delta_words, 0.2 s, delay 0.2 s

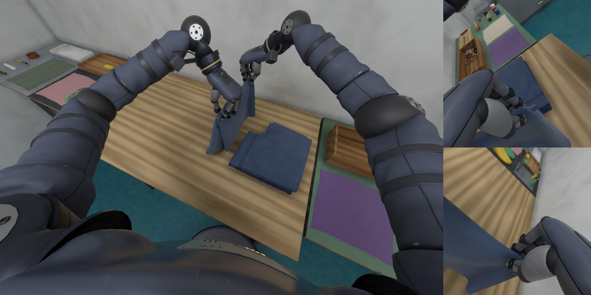R 102 356 555, 3 99 13, -87 -4 49, 2, tips 18 35 125, 22 52 126, 2 51 127, -13 47 122, -28 49 109. L 6 355 358, -8 99 -8, -87 -3 49, 2, tips 13 -31 124, 21 -47 125, 4 -48 126, -13 -48 122, -28 -49 110. Base. Head 12 56. Camera 598, 0 83 56, 100 0 0

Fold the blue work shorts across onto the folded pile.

R right 26 down 23 near 13 tipaway 1 tipleft 1 close 2t502540480i496474487m503485491r500500500l500501500 L right 26 down 24 near 14 tipaway 1 tipleft 1 close 1t507463482i498521489m501512493r500502500l500500500 B500500500
